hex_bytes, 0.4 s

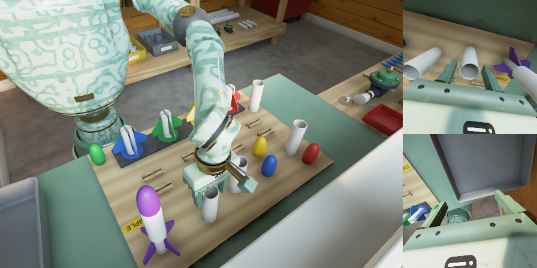R -475 371 253, 0 100 0, -90 0 -43, 110. L 25 502 295, 0 100 0, -83 0 -55, 57. Base. Camera 620, 1 71 70, 100 -1 0

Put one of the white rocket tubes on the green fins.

8008008008008008000007FE7FB8BD8008008007AC800800800
